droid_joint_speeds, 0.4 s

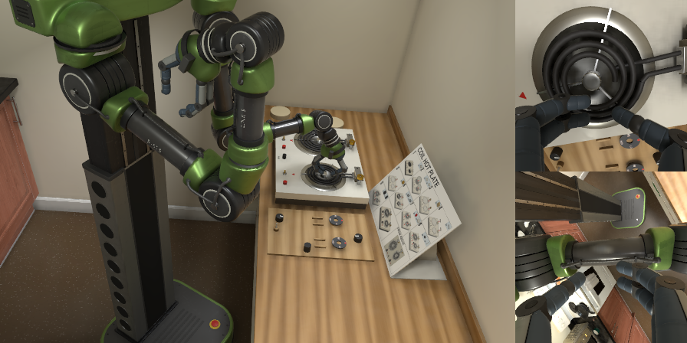R joints -1 61 119 -1 112 1, 303 -214 1597, -47 -1 -88, 88 0 -47, 40, tips 0 -29 145, 12 28 146, -12 28 146. L joints 51 1 95 26 -67 136, 392 533 965, -3 -1 -100, 98 18 -4, 24, tips 0 21 130, 12 -20 131, -12 -19 131. Torso joints 825. Base. Camera 830 -824 2049, -38 69 -62, 85 52 6

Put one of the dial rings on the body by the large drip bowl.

[0.00, 0.00, 0.00, 0.00, 0.00, 0.00, 0.68, 0.000, 0.000, 0.000, 0.000, 0.000, 0.000, 0.000, 0.000, 0.000, -0.34, 0.01, -0.02, 0.09, -0.05, -0.16, 0.56, 0.000, 0.040, 0.012, 0.000, -0.041, 0.013, 0.000, -0.042, 0.013, 0.000, 0.000, 0.000, 0.000]
